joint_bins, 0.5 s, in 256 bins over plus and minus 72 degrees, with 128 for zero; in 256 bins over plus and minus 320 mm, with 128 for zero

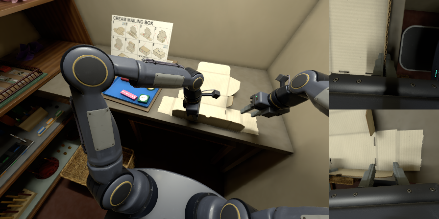R joints 9 7 10 100 -9 59 0, 455 -237 107, 24 23 -94, 5 -97 -22, 38. L joints -19 32 17 97 -16 55 -48, 420 -28 41, 1 -26 -97, -100 1 -1, 3. Torso joints 359. Base. Head 16 52. Camera 44 20 546, 59 17 -79, 28 -96 0

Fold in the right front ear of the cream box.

135 116 121 153 130 114 116 88 128 128 128 128 128 128 128 0 128 128 128 128 128 128
